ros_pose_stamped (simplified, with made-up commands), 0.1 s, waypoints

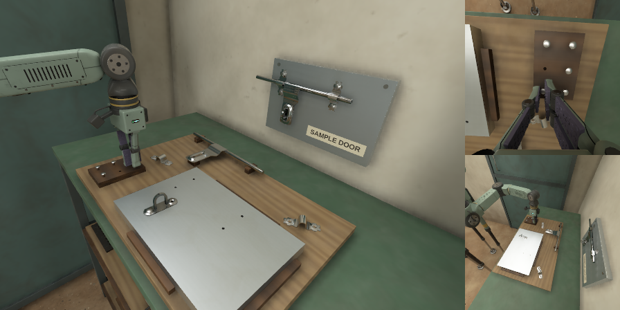R 587 300 58, 0 -1 -100, -14 99 -1, 7. Camera 423 -295 406, 56 66 -49, 78 -62 6
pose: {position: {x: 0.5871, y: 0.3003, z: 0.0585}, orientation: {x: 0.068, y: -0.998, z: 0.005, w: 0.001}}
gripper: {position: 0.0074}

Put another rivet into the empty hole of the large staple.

pose: {position: {x: 0.5874, y: 0.2977, z: 0.0740}, orientation: {x: 0.068, y: -0.998, z: 0.002, w: -0.001}}
gripper: {position: 0.0000}
